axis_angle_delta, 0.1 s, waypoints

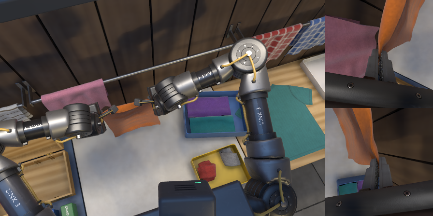R 548 -70 395, 54 15 -83, 84 2 55, 4. L 544 142 396, 54 -13 -83, -84 -1 -54, 5. Camera 109 27 1284, 39 -13 -91, -31 -95 0

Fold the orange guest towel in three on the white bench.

right position: 1.0 0.1 -3.8; gripper: 0.0
left position: 1.0 0.1 -3.8; rotation: 0.35 0.92 0.19 0.1; gripper: 0.4
